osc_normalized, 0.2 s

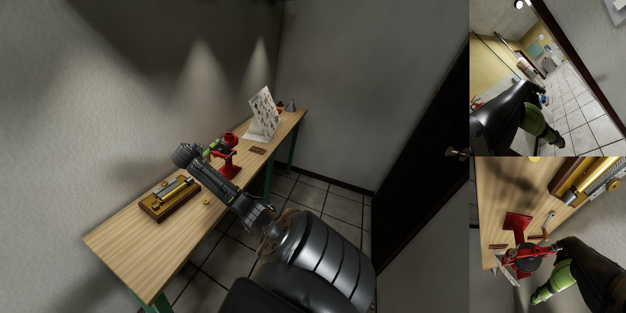R 483 -604 209, -3 -100 1, 65 -2 -76, 70, tips 15 -12 123, 14 103 124, 6 43 74, -10 40 66, -21 39 60. L 532 334 343, 46 1 -89, -89 -1 -46, 72, tips 15 13 123, 15 -106 124, 6 -43 74, -10 -40 66, -22 -39 59. Base. Head -60 34. Camera 66 -76 613, 41 -72 -56, -87 -50 0

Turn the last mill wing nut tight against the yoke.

[0.030, -0.002, -0.086, 0.000, 0.000, 0.000, -0.49, 0.000, 0.000, 0.000, 0.000, 0.000, 0.000, 0.000, 0.000, 0.000, 0.000, 0.000, 0.000, 0.000, 0.000, 0.000, 0.000, 0.000, 0.000, 0.000, 0.000, 0.000, -0.51, 0.000, 0.000, 0.000, 0.000, 0.000, 0.000, 0.000, 0.000, 0.000, 0.000, 0.000, 0.000, 0.000, 0.000, 0.000, 0.000, 0.000, 0.000, 0.000, 0.000]
